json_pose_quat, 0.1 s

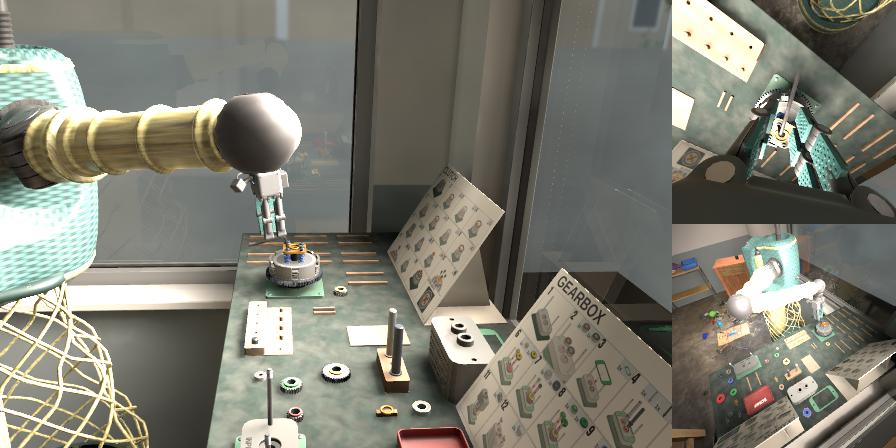R 527 -268 165, 12 -3 -99, 18 98 -1, 26. Base. Camera -70 -1436 640, 52 79 -33, 84 -54 3
{"arm": {"position": [0.527, -0.268, 0.165], "rotation": [0.063, 0.092, 0.994, -0.008], "gripper": 0.026}, "base": [0.000, 0.000, 0.000]}

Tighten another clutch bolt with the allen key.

{"arm": {"position": [0.526, -0.268, 0.165]}}
